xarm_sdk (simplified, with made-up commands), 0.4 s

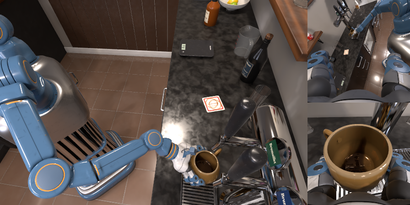R 399 -678 1020, 50 -71 -49, -82 -58 0, 105, tips 0 -67 117, 17 59 118, -16 61 118. L 389 64 1504, -10 -84 -54, -85 35 -38, 115, tips 0 72 116, 15 -71 117, -15 -71 117. Camera 177 -756 1715, 30 50 -81, 80 -59 -6
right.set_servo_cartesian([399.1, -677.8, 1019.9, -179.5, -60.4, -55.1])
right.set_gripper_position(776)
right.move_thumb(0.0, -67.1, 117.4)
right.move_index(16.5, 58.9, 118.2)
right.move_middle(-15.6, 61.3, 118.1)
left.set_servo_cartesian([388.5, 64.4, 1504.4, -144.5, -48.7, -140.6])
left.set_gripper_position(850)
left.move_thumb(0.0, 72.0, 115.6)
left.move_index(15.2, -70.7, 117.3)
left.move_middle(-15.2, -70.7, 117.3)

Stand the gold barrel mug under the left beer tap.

right.set_servo_cartesian([400.3, -676.8, 1013.4, -180.0, -60.1, -54.5])
right.set_gripper_position(664)
right.move_thumb(0.0, -53.1, 121.4)
right.move_index(14.0, 40.9, 119.2)
right.move_middle(-13.1, 41.4, 120.0)
left.set_servo_cartesian([389.4, 63.6, 1504.2, -144.5, -48.7, -140.5])
